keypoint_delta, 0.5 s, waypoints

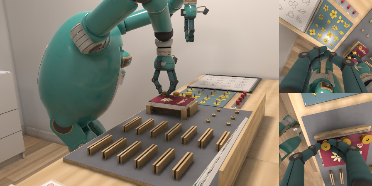R 91 290 1090, -1 100 -1, 78 0 -63, 22, tips 0 -21 145, 12 15 145, -12 21 147. L 229 98 1280, 0 100 0, 1 0 -100, 0, tips 0 5 144, 12 -4 147, -12 -4 147. Base. Camera 375, -1 26 97, 100 5 0

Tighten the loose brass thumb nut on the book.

R500496500486500510511500490t500492500i500512502m500506500 L500500500t500499499i500503499m500503499 B500500500
